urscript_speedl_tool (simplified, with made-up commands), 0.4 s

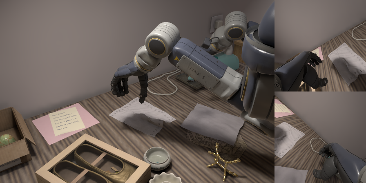R 210 441 864, -1 100 1, -65 -1 76, 54, tips 15 13 124, 21 81 125, 4 81 125, -12 82 122, -27 84 109. L -21 412 681, -2 100 1, 74 2 -68, 54, tips 15 -13 124, 21 -81 125, 4 -81 125, -12 -82 122, -27 -84 109. Camera 572, -1 51 86, 100 2 0

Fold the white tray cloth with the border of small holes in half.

right: speedl(in_tool([0.174, 0.104, 0.093, -0.01, -0.02, 0.00]), a=5)
right: rq_move(112)
right: set_thumb([0.000, 0.000, 0.000])
right: set_index([0.000, 0.000, 0.000])
right: set_middle([0.000, 0.000, 0.000])
right: set_ring([0.000, 0.000, 0.000])
right: set_little([0.000, 0.000, 0.000])
left: speedl(in_tool([-0.103, -0.076, 0.085, 0.02, 0.01, -0.09]), a=5)
left: rq_move(112)
left: set_thumb([0.000, 0.000, 0.000])
left: set_index([0.000, 0.000, 0.000])
left: set_middle([0.000, 0.000, 0.000])
left: set_ring([0.000, 0.000, 0.000])
left: set_little([0.000, 0.000, 0.000])
